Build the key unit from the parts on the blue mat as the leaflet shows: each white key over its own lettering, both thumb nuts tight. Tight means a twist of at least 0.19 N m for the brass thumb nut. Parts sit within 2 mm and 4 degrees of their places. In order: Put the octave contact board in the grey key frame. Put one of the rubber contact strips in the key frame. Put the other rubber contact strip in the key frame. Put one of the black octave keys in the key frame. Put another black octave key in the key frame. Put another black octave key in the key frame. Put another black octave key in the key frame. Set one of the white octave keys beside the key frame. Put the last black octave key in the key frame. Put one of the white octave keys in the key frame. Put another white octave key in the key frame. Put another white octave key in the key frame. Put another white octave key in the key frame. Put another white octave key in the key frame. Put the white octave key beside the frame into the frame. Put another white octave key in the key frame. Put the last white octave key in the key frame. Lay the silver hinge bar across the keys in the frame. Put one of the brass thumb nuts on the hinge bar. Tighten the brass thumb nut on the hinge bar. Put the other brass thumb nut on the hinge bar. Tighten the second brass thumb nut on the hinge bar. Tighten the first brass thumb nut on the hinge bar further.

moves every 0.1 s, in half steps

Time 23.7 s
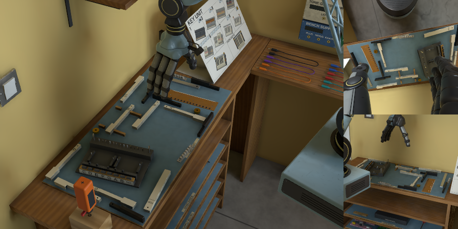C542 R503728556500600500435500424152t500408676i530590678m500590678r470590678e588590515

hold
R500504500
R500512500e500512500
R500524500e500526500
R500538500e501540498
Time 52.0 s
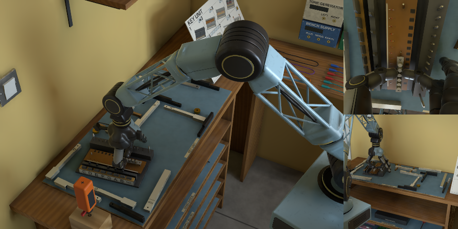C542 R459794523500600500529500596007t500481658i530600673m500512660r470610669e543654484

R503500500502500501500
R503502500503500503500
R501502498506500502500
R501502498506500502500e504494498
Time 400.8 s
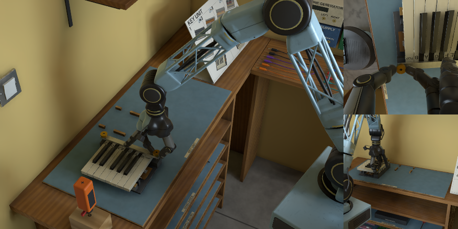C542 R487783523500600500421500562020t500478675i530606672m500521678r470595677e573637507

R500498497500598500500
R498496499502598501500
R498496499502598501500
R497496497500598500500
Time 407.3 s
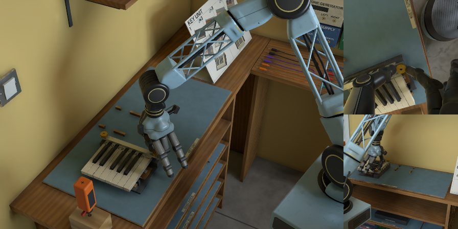C542 R486783523500600500555500417020t500477675i530618662m500521678r470618663e581648540

R502498501500598500500i500492506r500492506
R502498501500598500500i500492506r500492505
R502498501500598500500i500492505r500492505
R503498500500598500500i500492505r500492505
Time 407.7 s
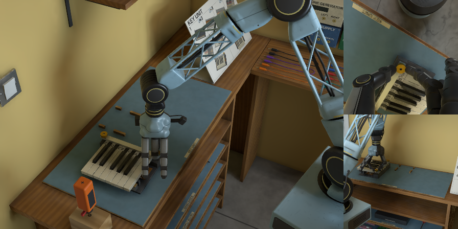C542 R486783523500600500498500400020t500477675i530611668m500521678r470609669e579643530

R503498500500596500500t500506498r500492505
R503498500500596500500i500494503r500492505
R503498500500598500500
R503498500500598500500i500496502
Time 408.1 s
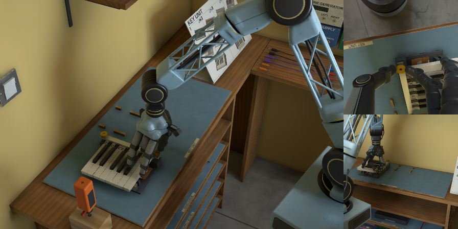C542 R487782523500600500436500424019t500478675i530602673m500520678r470600674e577640521

R503498500500598500500i500495502r500499500
R501498498500598500500e492492467
R501498498500598500500
R501498498500596500500t500506498i500497501r500498501
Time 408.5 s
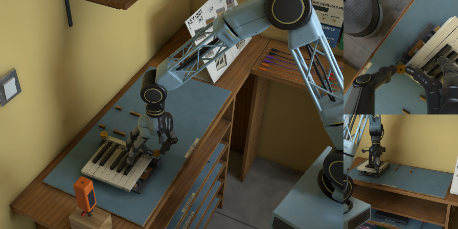C542 R487782523500600500400500491019t500478675i530596675m500521678r470598675e575638514

R501498498500596500500
R501498498500598500500
R501498498500598500500
R501498498502598501500
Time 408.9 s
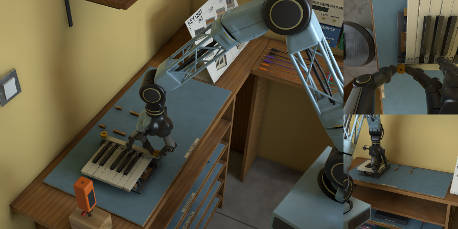C542 R487782523500600500417500555019t500478675i530594676m500521678r470596676e572637506

R500498500502596501500
R500498497502596501500
R498498499500598500500
R498498499500598500500
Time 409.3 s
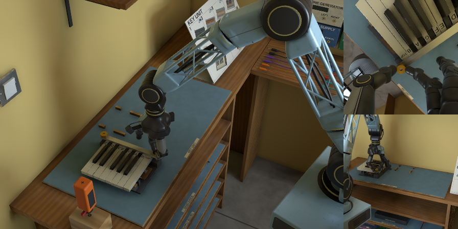C542 R487782523500600500470500595019t500479675i530594676m500521678r470596676e570636499

R498498499500598500500
R498498499502598501500
R498498499502598501500
R498498499502596501500
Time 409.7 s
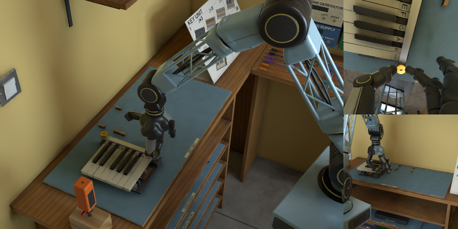C542 R486782523500600500538500593019t500479675i530594676m500521678r470596676e568636492

R500498500500596500500
R498500499500598500500m500488496r500499500
R498500499500592500500e491504474
R498500499500560500500m500487496
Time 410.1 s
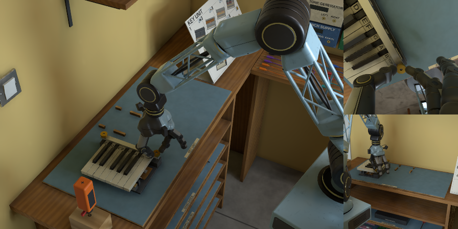C542 R486782523500600500583500556019t500479675i530594676m500521678r470595676e566637486

R500500500500524500500m500487496
hold
hold
R500498497500492500500t500503499m500490497
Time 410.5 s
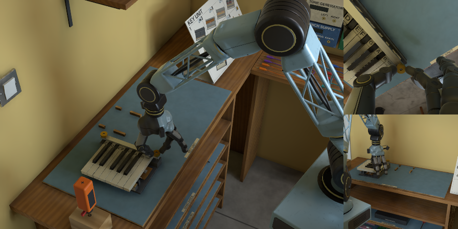C542 R486782523500600500592500539019t500479675i530594676m500521678r470595676e566637485

R500498497500482500500t500501500m500497499
R500494497500454500500t500499500m500500499
R501492498500424500500m500501500
R502492501500406500500t500498500
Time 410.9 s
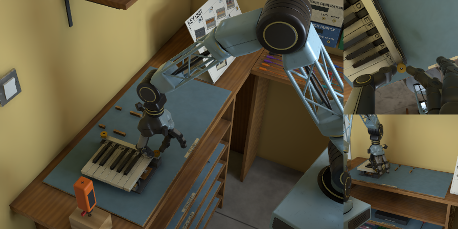C542 R486781523500600500577500564021t500479675i530594676m500523679r470595676e567636488

R500496503500404500500m500500499
R500500500500404500500t500496500m500502500
R500500500500404500500t500494501i500510495m500506500r500510495
R502500501500404500500t500494501i500517491m500505500r500517491
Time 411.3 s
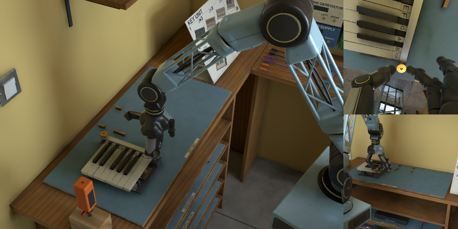C542 R486781523500600501520499598026t500475675i530596675m500525678r470597675e569636494

R502500501500406500500t500495501i500517491r500519488
R502500501500406500500i500516490r500516489
R500500500498404499500i500514490r500514490
R500500500498404499500i500511491
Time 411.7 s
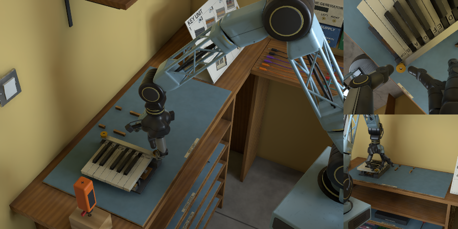C542 R487781523499600501463499593034t500471676i530615665m500528678r470616664e572636500

R502500501500406500500t500499500r500506495
R502498501500406500500e511502539
R502500501500406500500i500503497
R499502502498406499500i500503497
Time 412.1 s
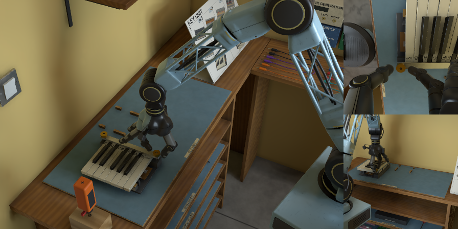C542 R487781523500600500409500542035t500470676i530620661m500528678r470624657e574636507

R500502500500406500500
R500500500500404500500
R502500501500404500500i500503497
R502500501498406499500
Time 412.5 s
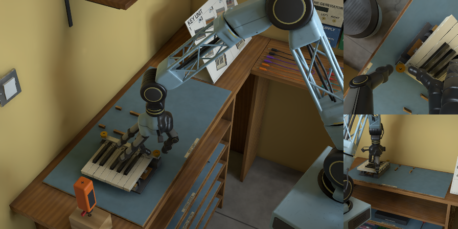C542 R487781523500600500403500477035t500470676i530619662m500528678r470624657e575637514

R500500500501406498500i500506495
R500500500500406500500i500507494
R500500500500406500500i500508493
R502500501498406499500i500503497
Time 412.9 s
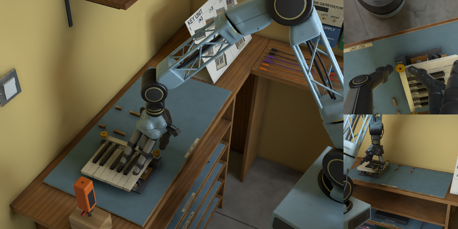C542 R487781523500600500438500422035t500470676i530624658m500528678r470624657e577639521

R500500500500406500500e512518547
R498500499500406500500
R500500500500406500500
R500500500500404500500
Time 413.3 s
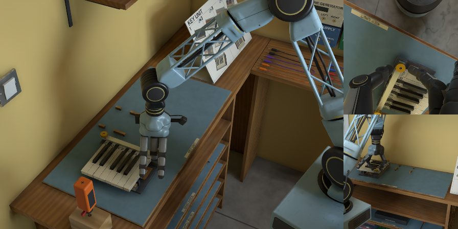C542 R487781523500600500499500400035t500470676i530624657m500528678r470624657e580643530

R500502500500404500500
R500504500500406500500
R500506500500406500500
R500506500500406500500
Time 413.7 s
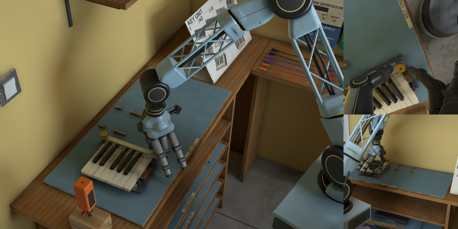C542 R487782523500600500561500421035t500470676i530625657m500528678r470624657e581648539

R502506501500410500500
R500504500500442500500
R500502500500476500500
hold
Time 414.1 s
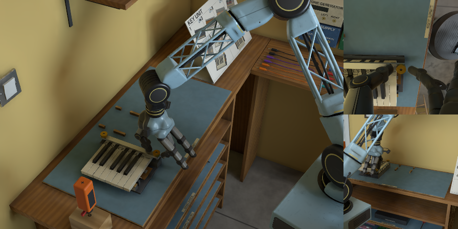C542 R487783523500600500589500454035t500470676i530625657m500528678r470624657e582652546

hold
R500500500
Rt500503500m500496500
R498500499500502500500t500505500m500495500
R498500499500504500500m500495500
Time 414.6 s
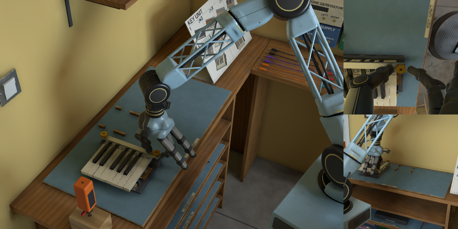C542 R487783523500600500588500453030t500472676i530625657m500526678r470624657e582652546

R498500499500506500500t500505500m500495500
R500500500500510500500t500505500m500495500
R499500502500512500500t500502500m500499500
R499500502500520500500t500502499i500499501m500494498r500499501
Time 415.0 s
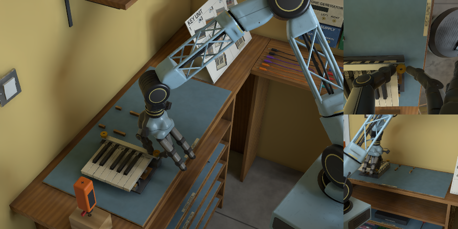C542 R487783523500600500586500449022t500477676i530625657m500523679r470624657e582651545

R499500502500534500500t500506497i500493506m500488495r500493506
R500500500500556500500t500510496m500481492
R500498500500578500500t500511496i500492506m500479492r500492506
R500498500500592500500i500492506r500492506e493476459
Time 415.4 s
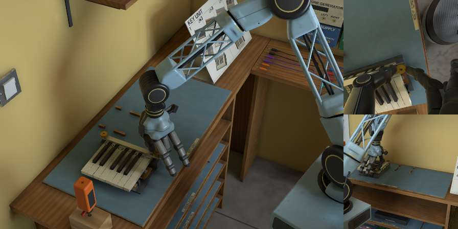C542 R487783523500600500562500421019t500478675i530618663m500521677r470618663e581648539

R500498503500598500500i500492506r500492506
R500498503500598500500t500511496i500492505r500492505
R502496501500598500500i500492505r500492505
R502496501500598500500i500492505r500492505
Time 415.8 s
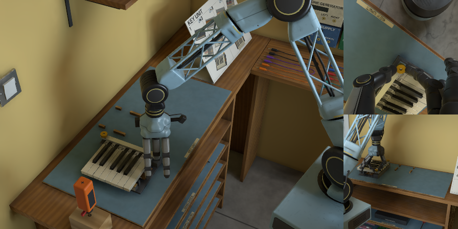C542 R487783523500600500507500400019t500479675i530609669m500521678r470609669e579644531

R502496501500598500500i500492505r500492505
R503498500500598500500i500492505r500492505
R503496500502598501500
R503496500500596500500
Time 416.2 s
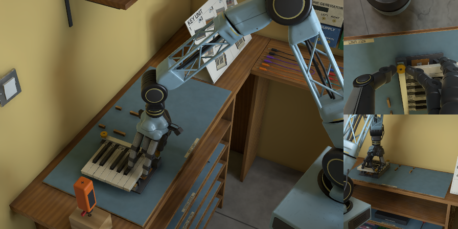C542 R487783523500600500435500424019t500478675i530599675m500521678r470599675e577640521

R503496500500596500500
R503496500500598500500r500500499
R504496498500598500500
R504496498500598500500
